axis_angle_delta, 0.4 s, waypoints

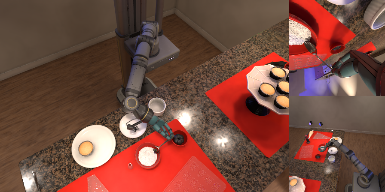R 648 -297 116, 100 2 -6, -6 78 -63, 0, tips 12 34 104, 18 43 106, 4 45 105. Camera 786 -526 821, -44 30 -85, 55 84 2

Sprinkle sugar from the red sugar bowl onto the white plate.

position: -0.4 -1.1 -4.5; rotation: -0.99 0.04 0.09 14.7; gripper: 0.1; thumb: 0.4 1.9 -0.8; index: -0.2 -1.4 -0.7; middle: -0.1 -0.5 -0.3
